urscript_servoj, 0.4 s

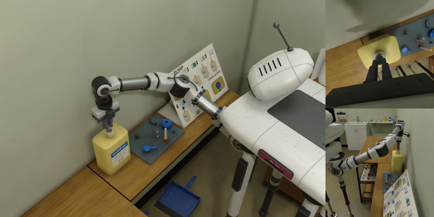R joints -11 113 -83 64 -72 106 -104, 658 425 255, 0 -1 -100, 4 -100 1, 12. Torso joints 527. Base. Camera -325 920 1377, 56 -46 -69, -64 -77 -1
servoj([-0.1905, 1.9686, -1.4526, 1.1139, -1.2540, 1.8526, -1.8138])
rq_move(226)
set_torso([0.527])
set_base([0.000, 0.000, 0.0000])

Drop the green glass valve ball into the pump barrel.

servoj([-0.1866, 1.9606, -1.4549, 1.1295, -1.2573, 1.8415, -1.8054])
rq_move(232)
set_base([0.000, 0.000, 0.0001])
